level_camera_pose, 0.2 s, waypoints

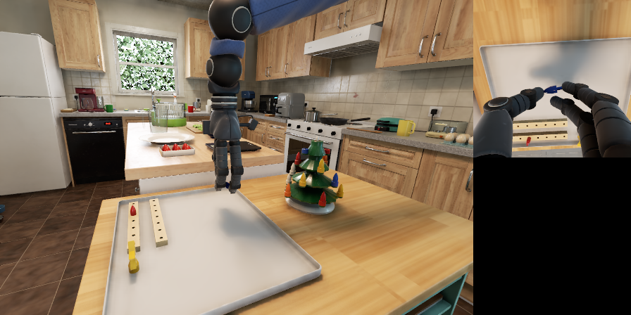R -26 203 513, 1 100 0, 30 -1 -95, 21, tips 0 -27 176, 15 27 178, -15 7 177. Base. Camera 318, 1 26 97, 100 -3 0
R494551378501600500530499405021t500500500i500500500m500500500 B500500500

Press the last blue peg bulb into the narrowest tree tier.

R485556373500600500544500410006t500504499i500494499
